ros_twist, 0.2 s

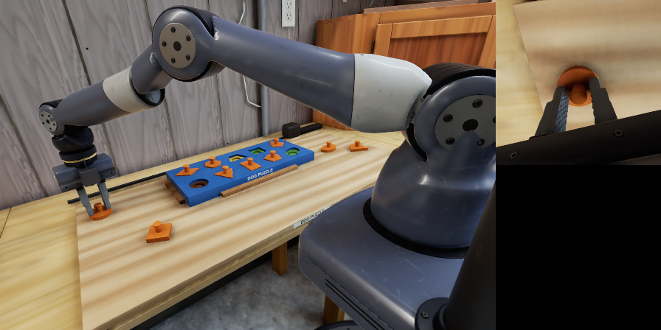R 569 438 41, 0 1 -100, 19 -98 -1, 28. Base. Camera -75 392 372, 78 -47 -42, -54 -84 -6

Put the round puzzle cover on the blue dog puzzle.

twist: {linear: {x: -0.001, y: -0.002, z: 0.000}, angular: {x: 0.00, y: 0.00, z: 0.00}}
gripper: {position: 0.015}
cmd_vel: {linear: {x: 0.000, y: 0.000}, angular: {z: 0.00}}
